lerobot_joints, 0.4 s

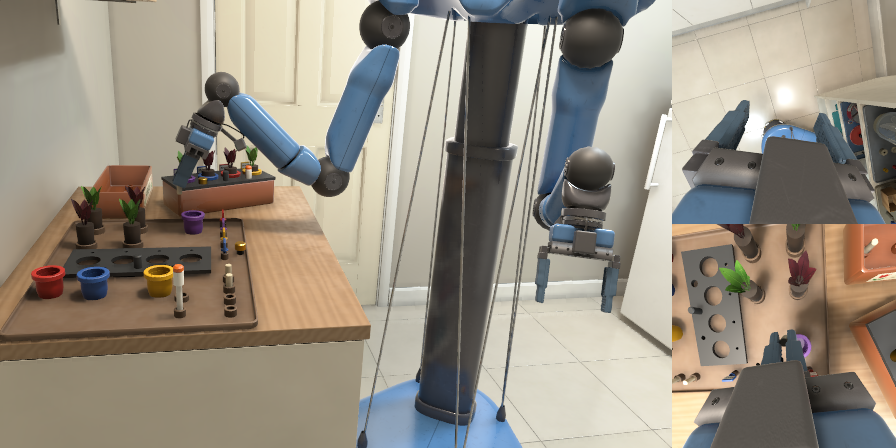R joints 53 12 123 2 -110 -3, 360 -575 140, 28 -32 -90, -76 -65 -1, 11. L joints 10 -10 136 0 -104 0, 410 273 77, 37 7 -93, 17 -99 -1, 94. Torso joints 687. Base. Camera 1378 248 495, -87 -37 -33, -41 91 5
{"right_j1.pos": 53.0, "right_j2.pos": 11.6, "right_j3.pos": 123.3, "right_j4.pos": 2.1, "right_j5.pos": -109.8, "right_j6.pos": -2.5, "right_grip.pos": 12, "left_j1.pos": 9.7, "left_j2.pos": -10.2, "left_j3.pos": 136.1, "left_j4.pos": -0.4, "left_j5.pos": -103.9, "left_j6.pos": 0.0, "left_grip.pos": 100, "t1.pos": 687.4, "forward.pos": 0.0, "left.pos": 0.0, "turn_left.pos": 0.0}

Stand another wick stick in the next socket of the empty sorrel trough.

{"right_j1.pos": 62.4, "right_j2.pos": 18.9, "right_j3.pos": 111.7, "right_j4.pos": 0.0, "right_j5.pos": -105.5, "right_j6.pos": 0.6, "right_grip.pos": 10, "left_j1.pos": 9.6, "left_j2.pos": -10.2, "left_j3.pos": 136.1, "left_j4.pos": -0.4, "left_j5.pos": -103.9, "left_j6.pos": 0.1, "left_grip.pos": 100, "t1.pos": 687.4, "forward.pos": 0.0, "left.pos": 0.1, "turn_left.pos": 0.0}
